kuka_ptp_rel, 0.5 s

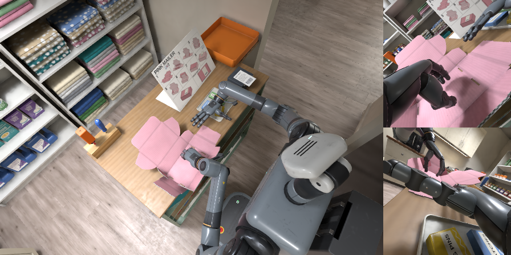R joints 18 43 -11 74 105 -80 -75, 528 -277 851, -6 41 -91, 30 88 38, 96, tips 124 2 32, 33 142 97, 6 153 102, -22 147 94. L joints 11 18 -59 113 -18 -77 58, 457 -34 894, 13 -4 -99, -98 16 -14, 46, tips 17 -16 124, 26 -78 125, 6 -78 124, -15 -79 121. Torso joints 721. Base. Camera 181 250 1970, 32 -35 -88, -80 -59 -6

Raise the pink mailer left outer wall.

R: PTP_REL {A1 -0.11, A2 -1.24, A3 0.36, A4 -0.05, A5 -1.91, A6 4.15, A7 -2.01}
L: PTP_REL {A1 -2.66, A2 0.15, A3 -4.38, A4 1.02, A5 -5.31, A6 -0.73, A7 3.06}
